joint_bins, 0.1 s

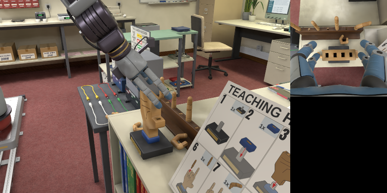R joints 30 15 129 79 16 -14, 788 -200 188, 58 -1 -82, 0 -100 1, 110, tips 18 -63 147, 18 63 147, -18 63 147, -18 -63 147. Torso joints 375. Camera 529 -791 460, 34 85 -41, 93 -37 -1

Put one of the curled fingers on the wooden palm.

128 124 128 116 129 141 223 128 129 128 128 128 128 128 128 128 128 129 128 128
